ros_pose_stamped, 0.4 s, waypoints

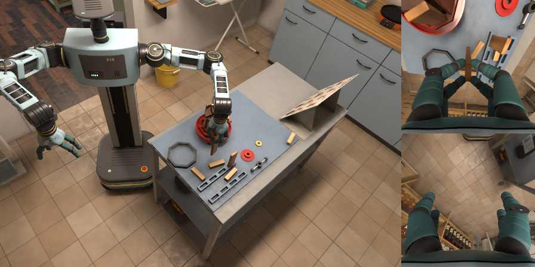R 553 -133 342, 0 0 -100, 0 100 0, 112, tips 19 -66 131, 19 66 131, -19 66 131, -19 -66 131. L 430 504 213, 2 2 -100, 71 71 2, 6, tips 19 11 130, 19 -11 131, -19 -11 130, -19 11 130. Base. Camera 1187 241 1285, -58 14 -80, 12 99 9
right_pose: {position: {x: 0.5530, y: -0.1325, z: 0.3420}, orientation: {x: -0.001, y: -1.000, z: 0.000, w: 0.001}}
right_gripper: {position: 0.1117}
right_thumb: {thumb_x: 0.0186, thumb_y: -0.0658, thumb_z: 0.1312}
right_index: {index_x: 0.0186, index_y: 0.0657, index_z: 0.1312}
right_middle: {middle_x: -0.0186, middle_y: 0.0657, middle_z: 0.1312}
right_ring: {ring_x: -0.0186, ring_y: -0.0657, ring_z: 0.1312}
left_pose: {position: {x: 0.4304, y: 0.5040, z: 0.2125}, orientation: {x: 0.383, y: 0.924, z: 0.011, w: 0.004}}
left_gripper: {position: 0.0061}
left_thumb: {thumb_x: 0.0185, thumb_y: 0.0114, thumb_z: 0.1302}
left_index: {index_x: 0.0186, index_y: -0.0110, index_z: 0.1306}
left_middle: {middle_x: -0.0186, middle_y: -0.0112, middle_z: 0.1303}
left_ring: {ring_x: -0.0186, ring_y: 0.0111, ring_z: 0.1303}
base: {forward: 0.0000, left: 0.0000, turn_left: 0.000}

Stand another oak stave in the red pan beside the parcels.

right_pose: {position: {x: 0.5537, y: -0.1330, z: 0.3415}, orientation: {x: -0.001, y: -1.000, z: 0.000, w: 0.000}}
left_pose: {position: {x: 0.2838, y: 0.4449, z: 0.2215}, orientation: {x: 0.230, y: 0.973, z: -0.002, w: -0.001}}
left_gripper: {position: 0.0000}
left_thumb: {thumb_x: 0.0185, thumb_y: -0.0017, thumb_z: 0.1250}
left_index: {index_x: 0.0186, index_y: 0.0105, index_z: 0.1198}
left_middle: {middle_x: -0.0186, middle_y: 0.0082, middle_z: 0.1198}
left_ring: {ring_x: -0.0186, ring_y: -0.0088, ring_z: 0.1198}
base: {forward: 0.0001, left: 0.0002, turn_left: 0.000}
